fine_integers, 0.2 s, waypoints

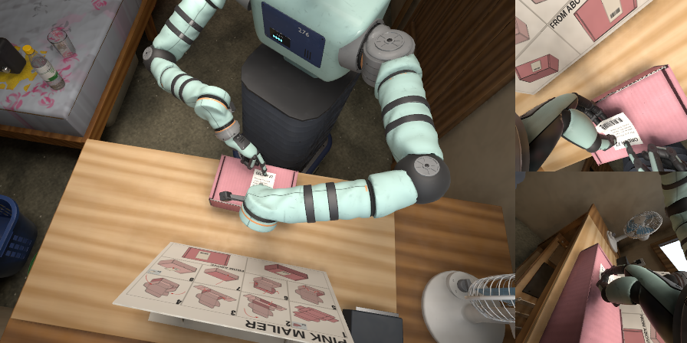R 427 86 825, 27 17 -95, -11 98 14, 0, tips 27 66 80, 23 94 101, 4 34 54. L 471 172 863, -67 -48 -56, -32 -49 81, 25, tips 13 -20 105, 18 -58 105, 3 -59 105. Base. Camera 698 288 1600, -34 -20 -92, -61 79 5
42673,8570,82533,-1312,28457,2294,0,2691,6576,7969,2303,9363,10123,449,3400,5381,47055,17213,86316,20956,-8046,-6517,2543,1260,-2045,10490,1811,-5823,10545,306,-5871,10530,0,0,0

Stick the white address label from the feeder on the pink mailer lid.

42752,8567,81797,-1325,28456,2202,0,2723,6545,7879,2424,9157,10162,447,3327,5417,47063,17211,86294,20953,-8046,-6522,2531,1258,-2051,10489,1813,-5812,10546,302,-5867,10527,4,5,-4
